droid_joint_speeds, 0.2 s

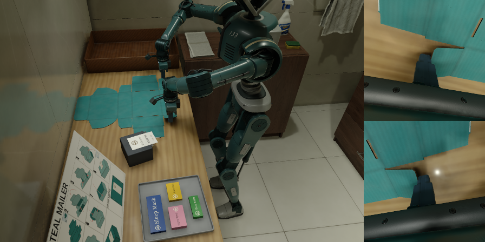R joints 81 54 -106 109 -103 71 -123, 412 -244 33, 0 -1 -100, 1 -100 1, 0. L joints 95 31 -123 107 -96 60 -103, 406 131 33, 1 1 -100, 1 -100 -1, 0. Torso joints 487. Base. Camera 505 1235 986, -10 -75 -66, -99 13 1

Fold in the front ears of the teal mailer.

[0.03, -0.01, 0.02, 0.02, 0.03, 0.04, 0.02, 1.00, 0.03, -0.02, 0.03, 0.00, 0.04, 0.03, 0.01, 0.99, 0.000, 0.000, 0.000, 0.00]
